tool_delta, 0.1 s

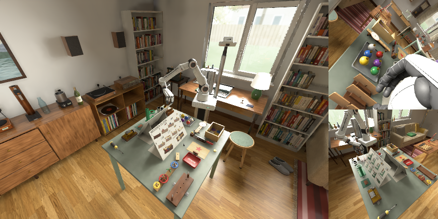R 47 909 1489, -11 98 -17, 67 -6 -74, 25, tips 22 43 176, 33 90 178, 9 90 178, -14 57 94, -30 55 85. Base. Camera 1064, -1 56 83, 100 1 0

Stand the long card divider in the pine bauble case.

R502497509500500500500t500500500i500499500m500499500r500500500l501500500 B500500500
